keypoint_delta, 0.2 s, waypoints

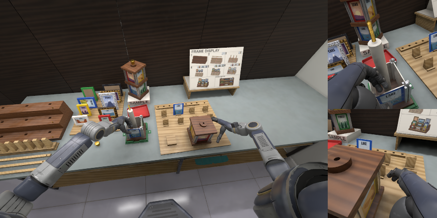R 303 701 432, -57 81 -9, -15 0 99, 96, tips 15 -31 112, 21 124 112, 4 125 113, -13 125 109, -29 121 88. L -196 624 399, 42 91 5, 12 0 -99, 26, tips 15 -26 125, 24 -67 125, 6 -68 126, -9 -41 66, -21 -39 60. Base. Head -7 48. Camera 778, 0 75 66, 100 0 0

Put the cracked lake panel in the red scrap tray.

R500500500t500500500i500501500m500500500r500500500l500499500 L499506506t500500500i499500500m500500500r500500500l500500500 B500500500
